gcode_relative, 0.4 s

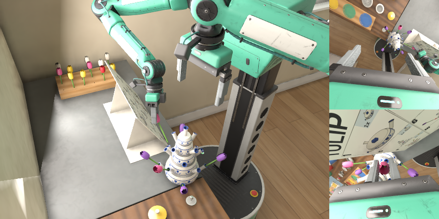R 417 -124 997, 25 33 -91, -76 -52 -40, 23. L 541 179 1419, 1 -1 -100, 0 -100 1, 110. Base. Camera 980 517 1862, -50 -52 -69, -73 68 2

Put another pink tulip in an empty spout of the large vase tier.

T1 G91 G1 X2.0 Y3.3 Z-7.2 A-0.6 B0.4 C0.2 S21.7
